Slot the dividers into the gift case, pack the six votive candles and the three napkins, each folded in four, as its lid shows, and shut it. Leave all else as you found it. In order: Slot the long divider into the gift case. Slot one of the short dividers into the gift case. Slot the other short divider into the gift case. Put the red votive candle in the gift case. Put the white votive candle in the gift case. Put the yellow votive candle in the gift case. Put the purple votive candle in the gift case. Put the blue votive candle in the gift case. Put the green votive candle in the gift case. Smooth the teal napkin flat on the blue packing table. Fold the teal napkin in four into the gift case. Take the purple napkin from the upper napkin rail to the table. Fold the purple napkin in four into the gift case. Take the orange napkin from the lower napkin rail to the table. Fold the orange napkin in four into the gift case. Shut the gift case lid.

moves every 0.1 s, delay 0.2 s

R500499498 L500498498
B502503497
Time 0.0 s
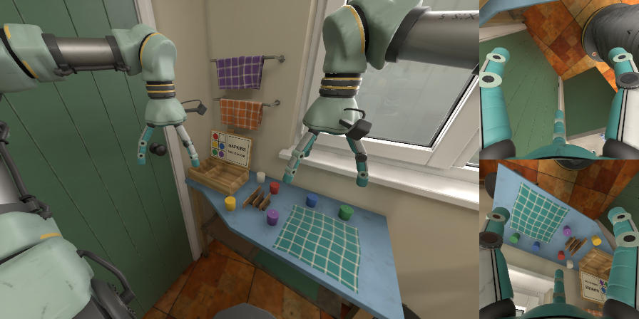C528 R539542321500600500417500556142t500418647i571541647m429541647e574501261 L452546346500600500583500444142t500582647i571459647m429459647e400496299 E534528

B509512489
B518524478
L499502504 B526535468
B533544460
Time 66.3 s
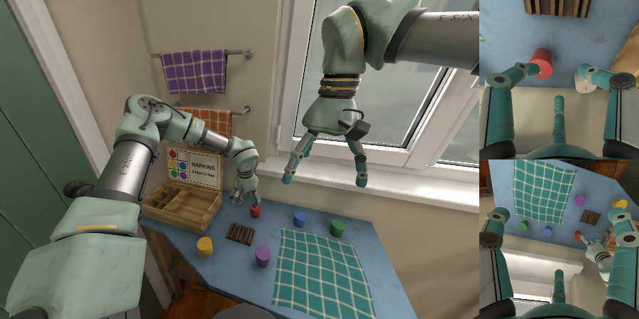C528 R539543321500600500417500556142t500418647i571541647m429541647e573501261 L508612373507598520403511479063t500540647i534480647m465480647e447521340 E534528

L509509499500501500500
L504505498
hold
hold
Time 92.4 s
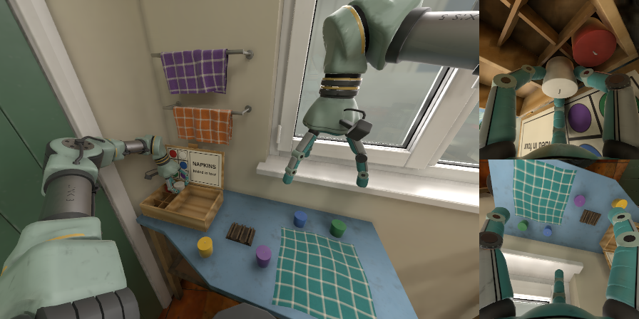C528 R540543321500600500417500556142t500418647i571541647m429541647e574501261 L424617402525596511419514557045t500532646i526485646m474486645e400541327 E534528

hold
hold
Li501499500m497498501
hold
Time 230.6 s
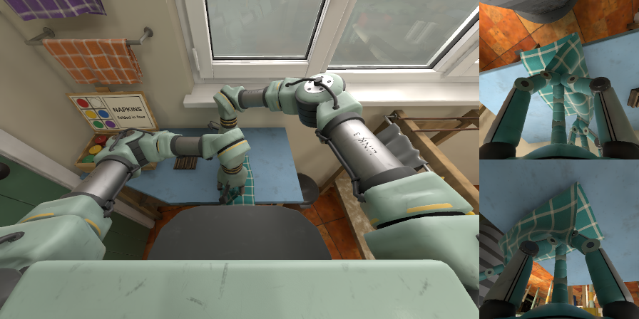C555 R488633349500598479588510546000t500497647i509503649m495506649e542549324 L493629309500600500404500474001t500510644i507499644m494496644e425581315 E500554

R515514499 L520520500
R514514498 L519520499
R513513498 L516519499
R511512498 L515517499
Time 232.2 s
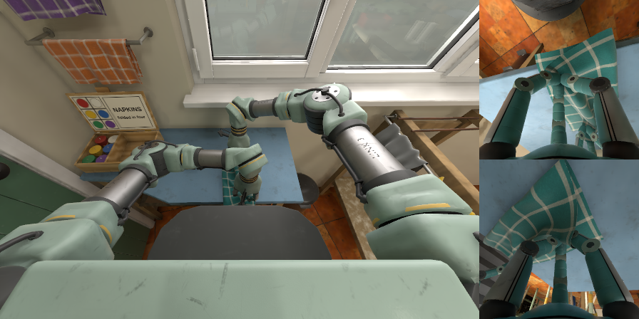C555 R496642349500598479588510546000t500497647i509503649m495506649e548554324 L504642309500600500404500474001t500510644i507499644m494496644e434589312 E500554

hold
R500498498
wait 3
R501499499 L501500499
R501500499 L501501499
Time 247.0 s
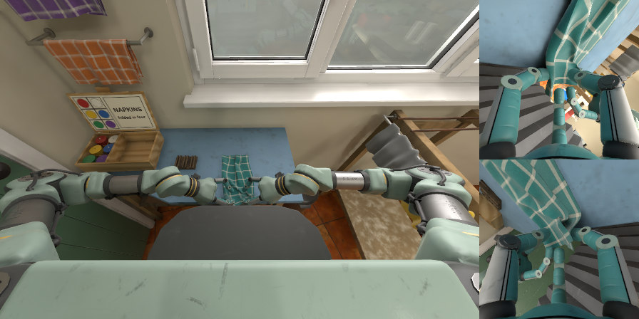C555 R504640308431572509524535410030t500477647i520512646m480512646e612585289 L487641307569572510523465591030t500523647i520489646m480489646e379585286 E500554

Lm499499500
hold
hold
hold
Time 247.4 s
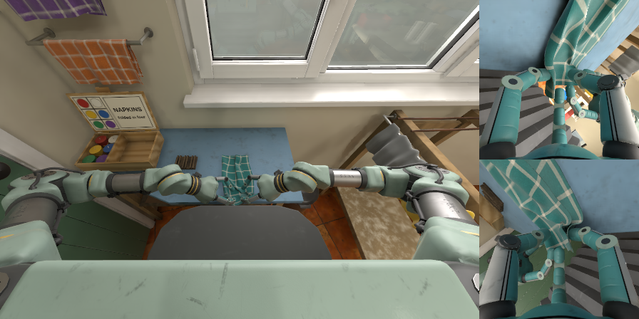C555 R503641310431572509524535410030t500477647i520512646m480512646e611584290 L487641309569571510523465591029t500523647i520489646m481489646e380585286 E500554

R501499499t500503500i498499500m502499500 L499500499t500497500i498501500m502501500
R502500499t500503499i497498499m503498499 L499501499t500497499i497502499m503502499
R503501499t500508497i490494496m510494496 L498502499t500492497i490506496m510506496
R503502499t500505500i497498500m503498500e501497501 L497502499t500496500i496502500m504502500
R503502499t500502501i499499501m501499501 L497502498
R503502499t500501502i500500502m500500502 L497502498t500499502i500500502m500500502
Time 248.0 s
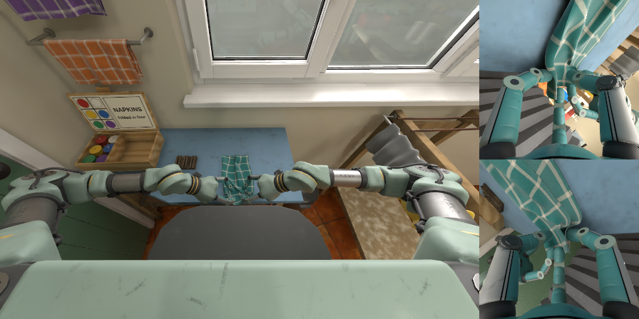C555 R503641310431572509524535410021t500481645i516510645m484509645e611584290 L487641309569572510523465591021t500519645i516491645m484490645e380585286 E500554

R503502498t500504501i498498501m502498501 L497502498t500497501i497502501m502502501
R503502498t500505500i497498500m503498500 L497502498t500495500m503502500
R503502498t500506500i496498500m504497500 L497502498t500495500i496503500m504502500
R503502498t500505500i496498500m504498500 L497502498t500495500i495503500m504502500
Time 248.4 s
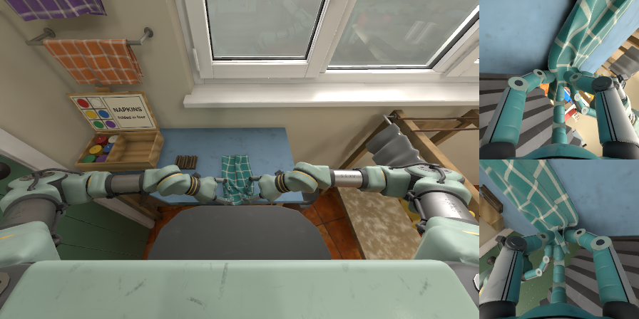C555 R504642310431572509524535410016t500485647i514508646m486508647e612584289 L486642309569572510523465591015t500515647i513492647m486492646e379585285 E500554

R503502499t500505500i496498500m504498500 Lt500495500i495503500m504502500
R502502499t500505500i496497500m504498500 L498501499t500495500i495503500m504503500
R502501499t500506500i495497500m505497500 Lt500494500i494503500m505503500
Rt500506499i494496499 L499500499t500493499i493504498m506503499
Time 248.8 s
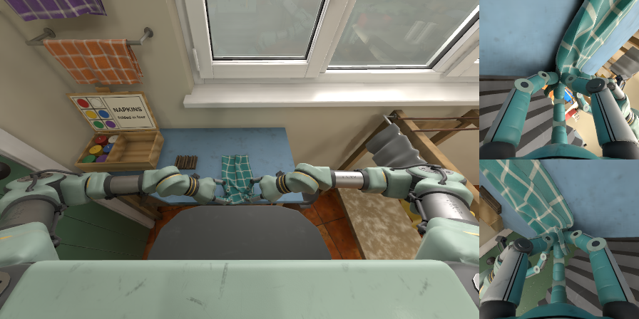C555 R505643310431572509524535409005t500492647i510506647m491505647e612584289 L485643308569572510523465591005t500509647i509495648m490494647e378585285 E500554

Rt500507498i497498498m506497499 Lt500492499i497502498m507503499
Rt500506498i497498498m507497499 Lt500496498m507503499
Rt500504499m507497499 Lt500492496i489507494m508504496
Rt500509495i488492494m510494494 Lt500486492i480513489m515508490
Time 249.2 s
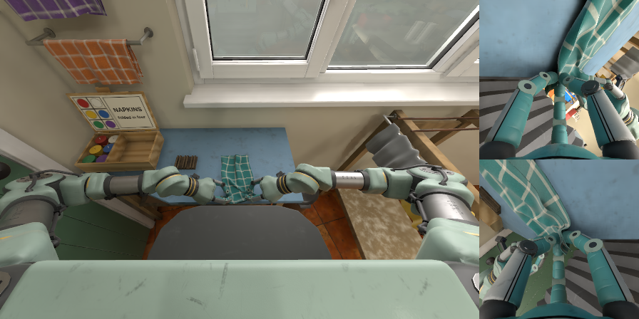C555 R506643310431572509524535410001t500495648i510507649m493503648e613584288 L485643308569572510523465591001t500506649i509493649m492496648e378585284 E500554

Rt500516491i480487488m518490487 Lt500480488i473516482m522512483
Rt500521487i474484482m524486481 Lt500479488i472517481m523512483
hold
hold
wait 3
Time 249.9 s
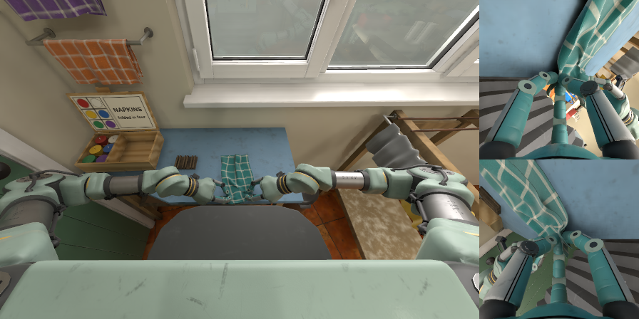C555 R506643310431572509524535410000t500495648i510507648m494503648e613584288 L485643309569572510523465591000t500506648i509494649m493498648e378585284 E500554

hold
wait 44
R500496500 L500497500500500501500
R499493502499499499500 L500493502499501501500
R499487506498499498500 L500487506498501502500
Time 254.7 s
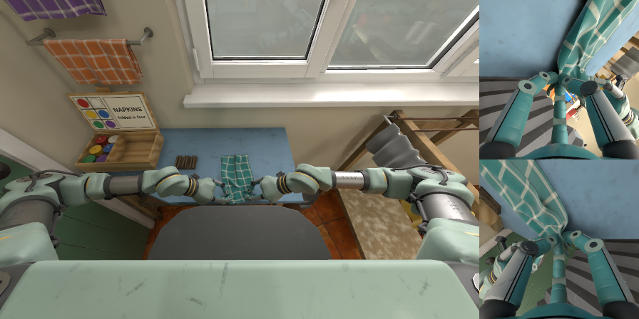C555 R506643310431572509524535410000t500495648i510507648m494503648e613584288 L485643308569572510523465591000t500506648i509494649m493498648e378585284 E500554

R499482509497498497500 L500482510497502502500
R499476514497497497500 L500477514497503503500e505475522
R499472516496496496500 L500472517496504504500
R499467518496496496500 L501467519496504505500
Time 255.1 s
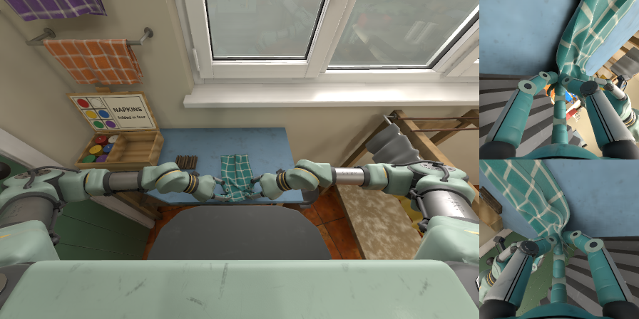C555 R506641312432573508525533409000t500495648i510507648m494503648e612581291 L485641310568573508524467591000t500506648i509494649m493498648e378583287 E500554

R499464519496497496500e491466523 L501464520497504506500
R499461520498497495500 L501461522498503506500
R498459521499497495500 L501459523499503507500
R498457522500497495500 L501456525500503508500
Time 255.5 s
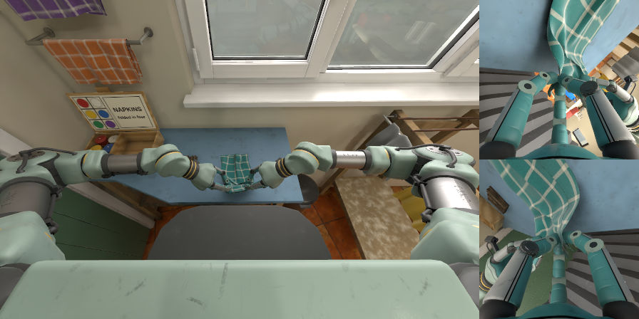C555 R505630318435576501531528409000t500495648i510507648m494503648e610570299 L485631316564577502530472591000t500506648i509494649m493498648e381571296 E500554

R498456523501498495500 L501455525500503509500
R498454523502498495500 L501454525501503509500
R497453522502498495500 L500453524502502509500
R497452518502499495500 L499452521502503509500
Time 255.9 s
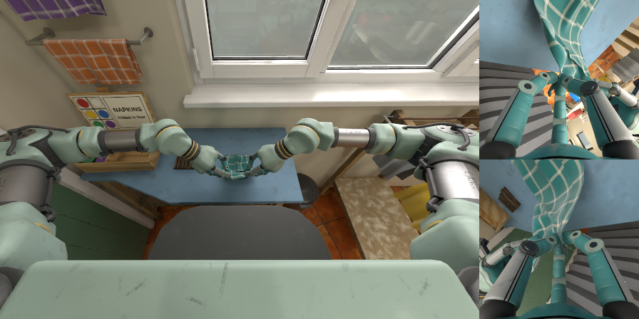C555 R505619324439579500534526410000t500495648i510507648m494503648e607562303 L485620323559581500534475591000t500506648i509494649m493498648e384563301 E500554

R495451514502500495500 L498451517503503509500
R493450508503501495500 L496450511503504509500
R491449504504502495500 L494449507504504509500
R490449500504503495500e485459509 L492448503504505509500
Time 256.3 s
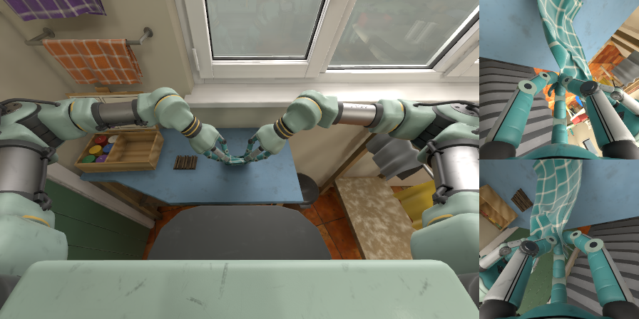C555 R504603331444583501537526411000t500495648i510507648m494503648e603549308 L484604331550587500540477589000t500506648i509494649m493498648e389548307 E500554

R489448498504503495500 L492447501505505509500e509454502
R489448497504503495500 L492447500505506509500e508455500
R489449497504503495500 L492449500505506509500i473517480e508456498
R490453497504503495500 L492453500504505508500e507462497
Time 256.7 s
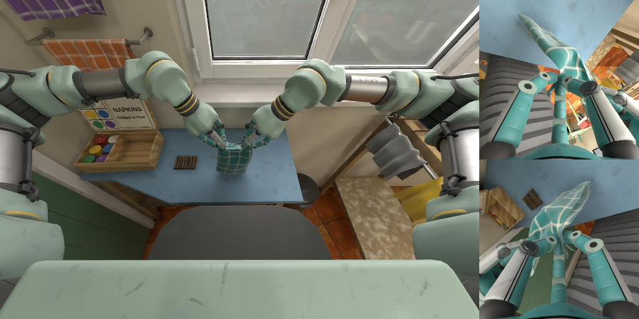C555 R502590332448585505536528411000t500495648i510507648m494503648e600539310 L482590333542591502545477586000t500506648i509494649m493498648e391538308 E500554

R491459497503503496500 L493459500503504507500e508467497
R493468497 L495468500502503505500
R495477498502501498500 L496477499502502504500
R498486498501501499500 L498486499
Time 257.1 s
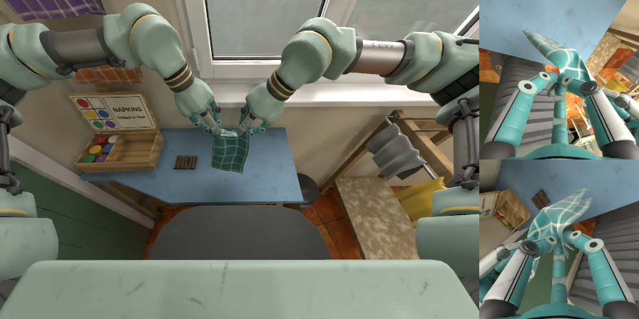C555 R498574331453588511534530411000t500495648i510507648m494503648e594525311 L479574333534594504552477582000t500506648i509494650m493498648e393523307 E500554

hold
R500496499
hold
hold
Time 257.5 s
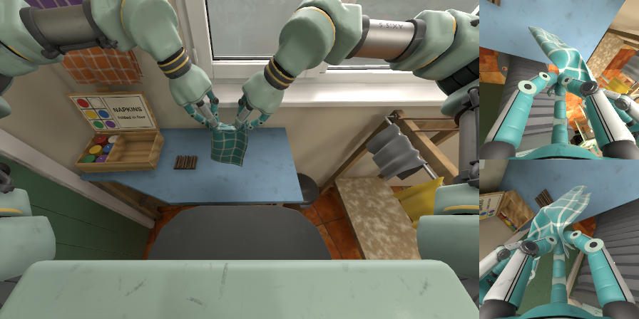C555 R497570331454588512534530411000t500495648i510507648m494503648e593523311 L478570333532595505554477581000t500505648i508493650m493498648e394520306 E500554

hold
hold
hold
hold
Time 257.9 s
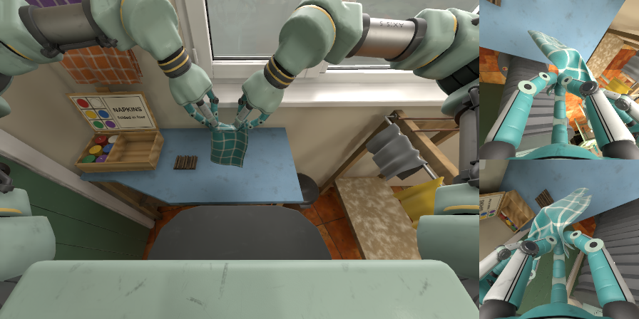C555 R497570331454588512534530411000t500495648i510507648m494503648e593523311 L478570333531595505554478581000t500505648i508493650m493498648e394520306 E500554

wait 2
B501501504
B504505515
B509511532
B514517548
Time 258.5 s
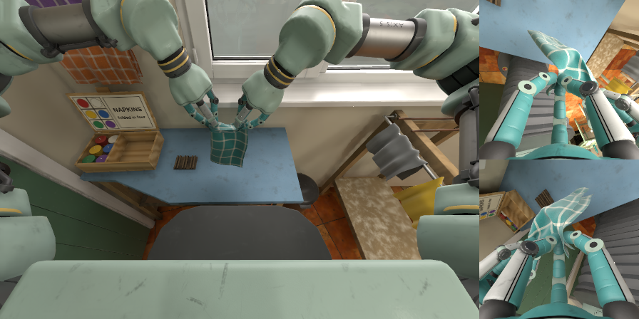C555 R497570331454588512534530411000t500495648i510507648m494503648e592523312 L478570333531595505554478581000t500505648i508493650m493497648e392520306 E500554

B518521561
B520524569
B520524571
B519523567
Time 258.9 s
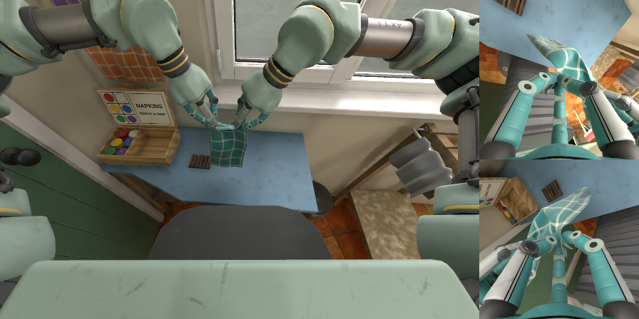C555 R497570332454588512534530411000t500495648i510507648m494503648e588523315 L477570334531595505554478581000t500505648i508493650m493497648e389520305 E500554

B516519557
B512515543
B507509526
hold
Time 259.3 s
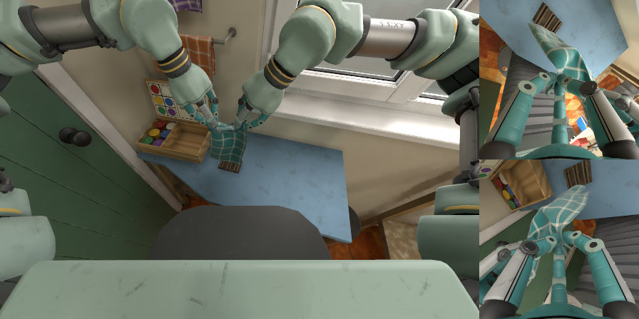C555 R497570331454588512534530411000t500495648i510507648m494503648e594522310 L478570333532595505554477581000t500505648i508493650m493497648e395520305 E500554

hold
hold
hold
hold
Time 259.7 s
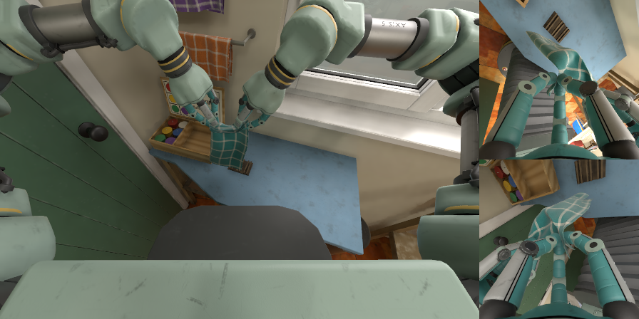C555 R498569331454588512534530411000t500495648i510507648m494503648e594522310 L479570333532595505554477581000t500505648i508493650m493497648e395520306 E500554

hold
hold
hold
hold
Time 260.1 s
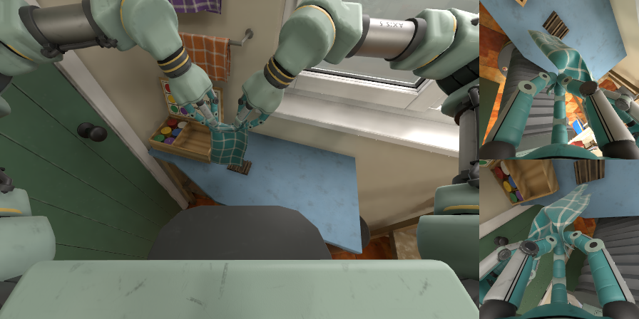C555 R497570331454588512534530411000t500495648i510507648m494503648e593523311 L478570333532595505554478581000t500505648i508493650m493497648e394520306 E500554

hold
hold
hold
hold
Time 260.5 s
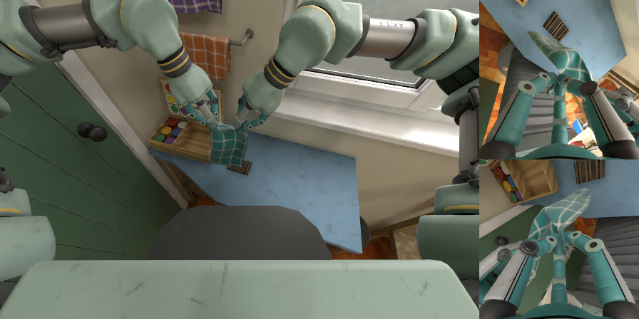C555 R497570331454588512534530411000t500495648i510507648m494503648e593523311 L478570333531595505554478581000t500505648i508493650m493497648e394520306 E500554

hold
R496499501 L496499501
R491499504501501500500 L492499505501501500500
R483499510501502500500 L483499512501502500500
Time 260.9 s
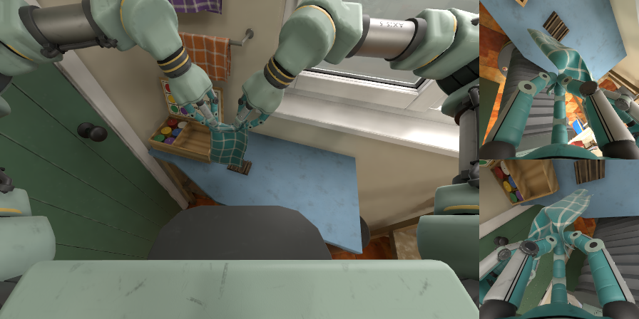C555 R497570331454588512534530411000t500495648i510507648m494503648e593523311 L478570333532595505554478581000t500505648i508493650m493497648e394520306 E500554

R475499516501504500500 L475500519501503500500
R465499523502505499500 L465500525502504500500
R458499527502506499500 L458500531502505500500
R454499530503506499500 L454500534503505500500
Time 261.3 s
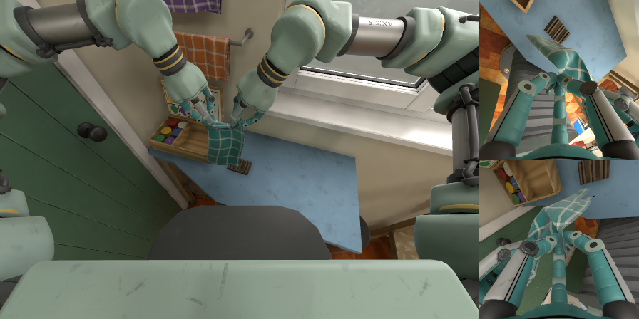C555 R492570335454588514532531410000t500495648i510507648m494503648e586522314 L473570338532595505556477580000t500505648i508493650m493497648e390521304 E500554

R452498531503506500500 L453500535503505500500
R452498531503506500500 L453500535503505500500
R452498532503506500500 L453500536503505500500
R453498532503506500500 L453500536503505500500
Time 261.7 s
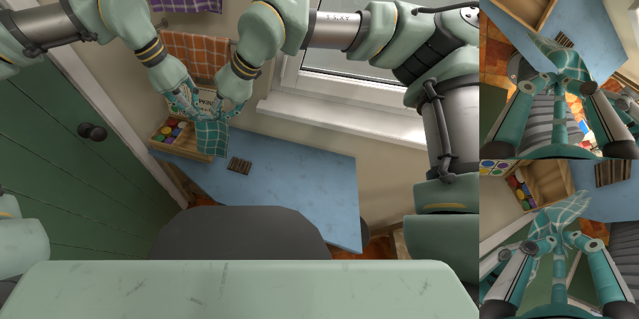C555 R480570343456588518527532409000t500495648i510507648m494503648e575521318 L461570347532594506559475576000t500505648i508493650m493497648e386522301 E500554

R454499531503506500500 L453500535503505500500
R458499528503506500500 L457500532503505500500
R463499524503505500500 L463500528503505500500
R472498519502504500500 L472499521
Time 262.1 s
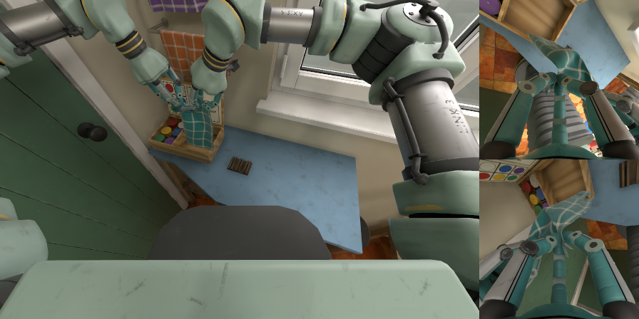C555 R463570355458588523521534408000t500495648i510507648m494503648e554521321 L445571360533594507564472572000t500505648i508493650m493497648e383524299 E500554

R481498513502503500500 L481499515
R490498507 L490498508
L496498503501501501500
hold
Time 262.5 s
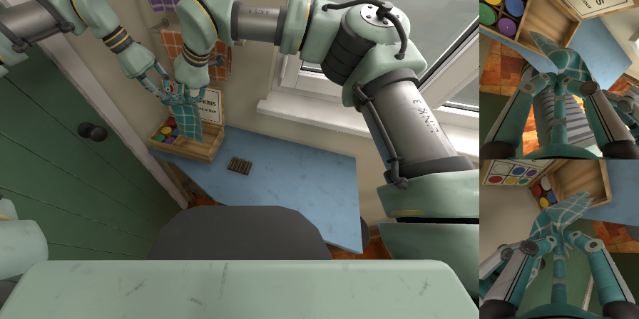C555 R454570361459587527517536408000t500495648i510507648m494503648e544521321 L436571367534594507566471569000t500505648i508493650m493497648e385524299 E500554

hold
hold
hold
hold
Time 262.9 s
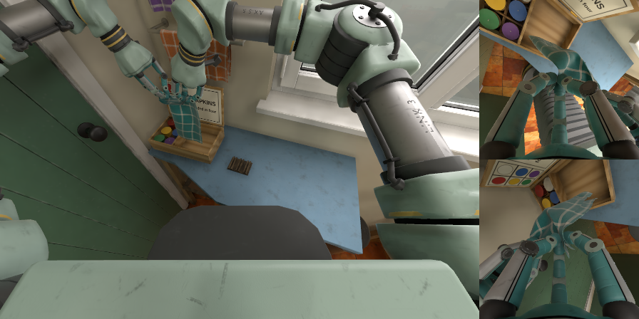C555 R453570362459587528517537408000t500495648i510507648m494503648e543521321 L435571367534594507567471568000t500505648i508493650m493497648e384524300 E500554

hold
R503498498 L502498499
hold
hold
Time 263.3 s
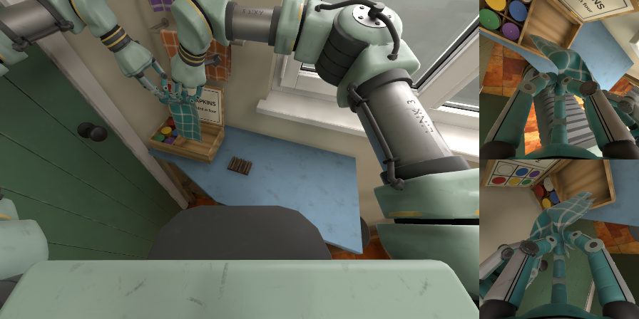C555 R453570362459587528517537408000t500495648i510507648m494503648e543521321 L435571367533594507567471568000t500505648i508493650m493497648e384524300 E500554

L502499498i473518480
hold
hold
hold
hold
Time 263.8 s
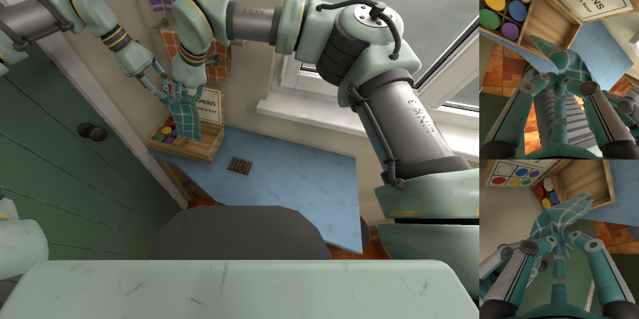C555 R454570362459587528517537408000t500495648i510507648m494503648e544521321 L435571367534594507567471568000t500504648i508493650m493497648e384524300 E500554

hold
hold
L501498499
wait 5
R501501497 L501501497
R501504495 L501504495
R501510492 L501510492
R502516489500501500500 L501515489
R501522487 L501521487500501499500
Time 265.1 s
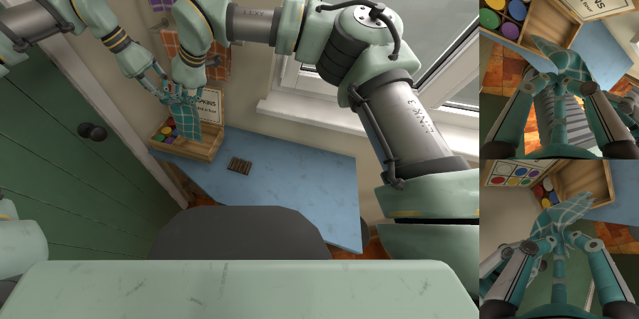C555 R453570361459587528517537408000t500495648i510507648m494503648e544522321 L435572367533594507567471568000t500504648i508493650m493497648e384524300 E500554

R501526487 L501526487
R501529489 L501529489
R502531492 L501531492
R503532497 L502531497
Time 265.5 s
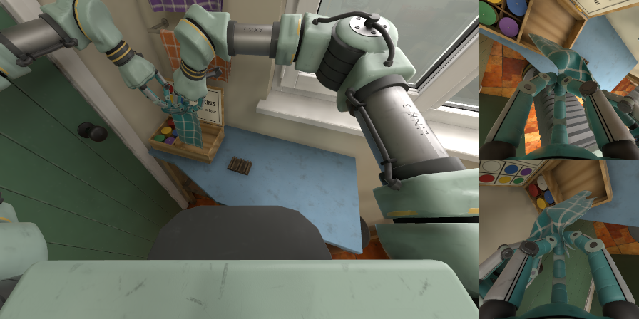C555 R453579358460587528516537408000t500495648i510507648m494503648e545526322 L435580363534594507567470568000t500504648i508493650m493497648e380529297 E500554

R504530502501500500500 L503530502501500500500
R505528508502501499500 L505528508502500500500
R506525513503501499500 L506526513503500500500
R507525517503501499500 L507524518504499500500
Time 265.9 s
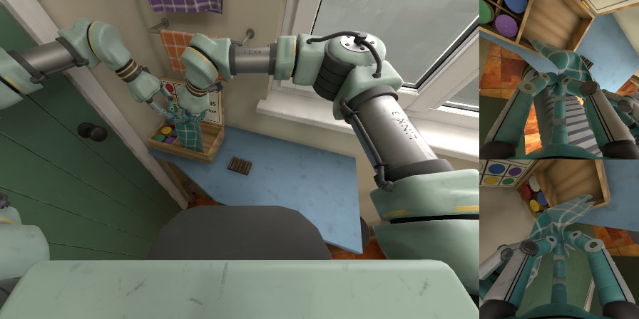C555 R454588358460587529516537409000t500495648i510507648m494503648e546532323 L436590364535594508567470568000t500504648i508493650m493497648e380535298 E500554

R508523520504501499500 L507523520505499499500
R508524521504501499500 L508524521505499499500
R509524521504501498500 L508524521505499499500
R508525520504501498500 L508525520505499499500
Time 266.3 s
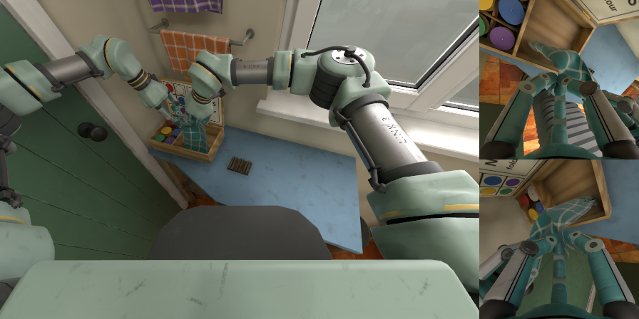C555 R456596364461587532515540410000t500495648i510507648m494503648e546537324 L437598370535593512567466567000t500504648i508493650m493497648e382539301 E500554

R508525520504501498500 L508524520505499499500
R508525520505501499500 L508525520505499499500
R508525520505501499500 L508525520505499499500
R508525520505502499500 L508525520505499499500
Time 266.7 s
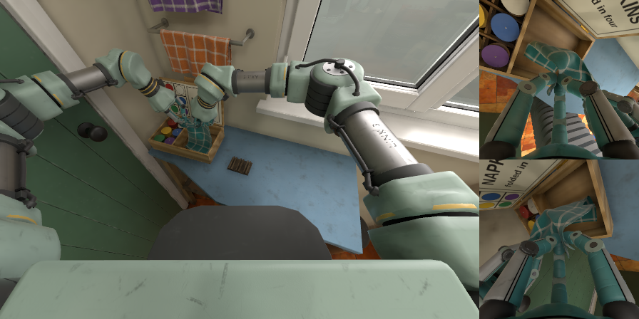C555 R458605371464586536515543411000t500495648i510507648m494503648e545542324 L440606377536592516565462566000t500504648i508493650m493497648e386545304 E500554

R508525520504502499500 L508525520505499499500
R508525520504501499500 L508525521505499499500
R508525520504501498500 L507524520505499499500
R508522519504501498500 L507523519
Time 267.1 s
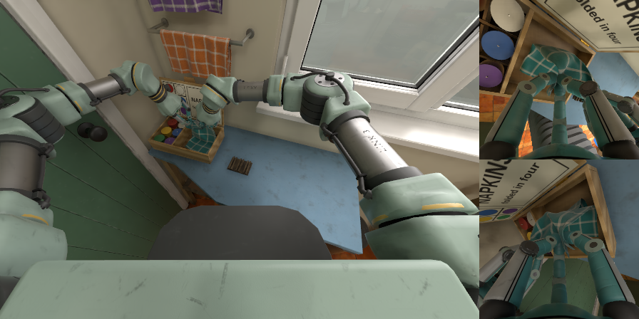C555 R460613378465585540514547413000t500495648i510507648m494503648e543548324 L442614384537590521564459564000t500504648i508493650m493497648e390551307 E500554

R507520516504501499500 L506520516504500500500
R506515512 L506515512503500500500
R505511508 L504511508503500500500
hold
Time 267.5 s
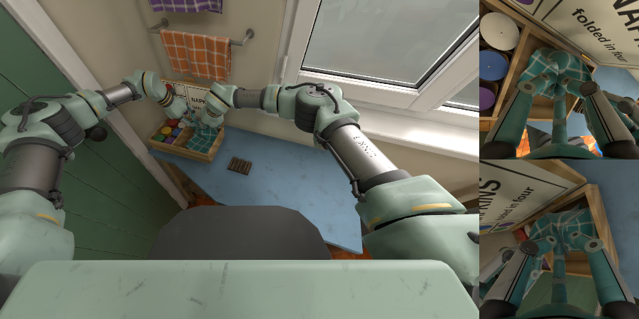C555 R462619383467584543514550415000t500495648i510507648m494503648e542553323 L443621389538589524564456563000t500504648i508493650m493497648e395555309 E500554

R502501501501500499500
hold
hold
hold
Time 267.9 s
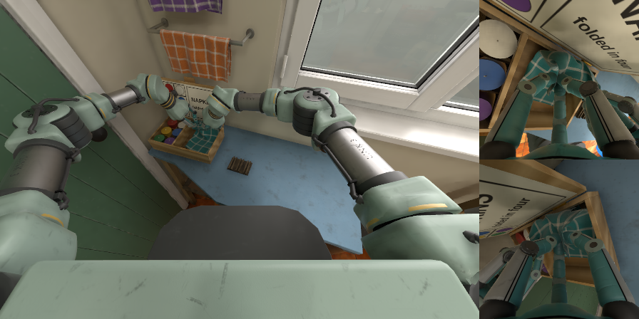C555 R462622385467583544515551415000t500495648i510507648m494503648e541555323 L444623391538589526564455562000t500504648i508493650m493497648e396557310 E500554

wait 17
R501499497 L500499498
R500500496499501500500 L500499496499500501500
R499501493497501499500 L498500494498500502500
R497502491495500498500 L497501491497500503500
R496502489494500496500 L496501488495501503500
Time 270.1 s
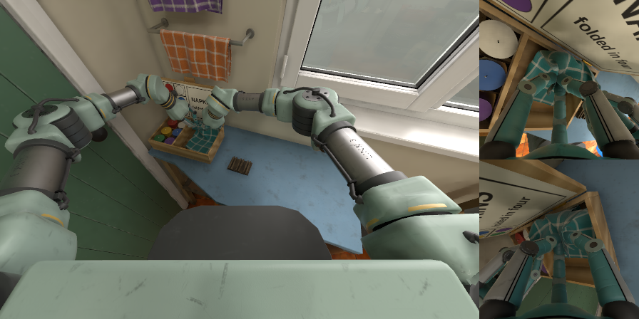C555 R462622385467584544515551415000t500495648i510507648m494503648e540555323 L444623391538589526564455562000t500504648i508493650m493497648e396557310 E500554

R495503487493500496500 L495502486494501504500
R494504485492500495500 L495503485494501504500
R493506484491500495500 L495504485494501505500
R493507484491500495500 L495505485494501505500
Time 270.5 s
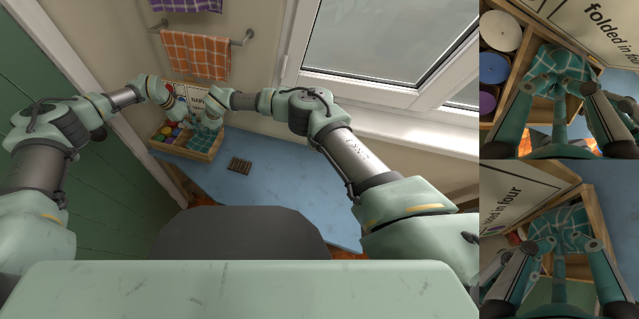C555 R461623382471587539516544412000t500495648i510507648m494503648e536555322 L442624387535591521566460564000t500504648i508493650m493497648e396556310 E500554

R493508485491500495500 L495507485493501505500
R495509485491500495500 L495508485493501505500
R495510486491500495500 L495510485493501505500
R495511486491500496500 L495510486493502505500
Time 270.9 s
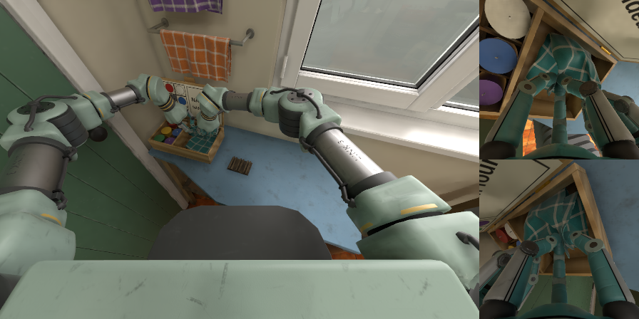C555 R458626377475592530518535408000t500495648i510507648m494503648e529555321 L440627383530594514568468566000t500504648i508493650m493497648e396555311 E500554

R495511486491500496500 L496511487493502505500
R495510487492500496500 L496510488494501504500
R496509488493500497500 L498509489495501504500
R498507490495500497500 L498506491496501503500t500481488
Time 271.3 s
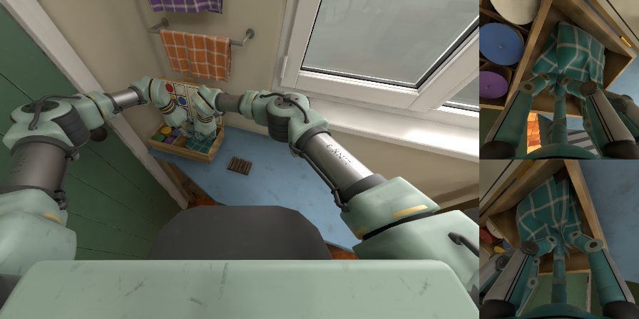C555 R456630374480596521520525405000t500495648i510507648m494503648e522557318 L439630379526596507571477567000t500504648i508493650m493497648e398555311 E500554

R499504492496500498500 L499504493
hold
L500500496499500501500
hold
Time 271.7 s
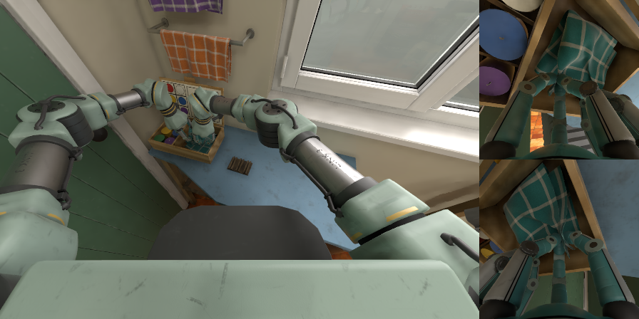C555 R455633371483597515520518404000t500495648i510507648m494503648e517559316 L438633377523597502572481567000t500504647i508493650m492497648e399556312 E500554

hold
hold
L501498499
hold
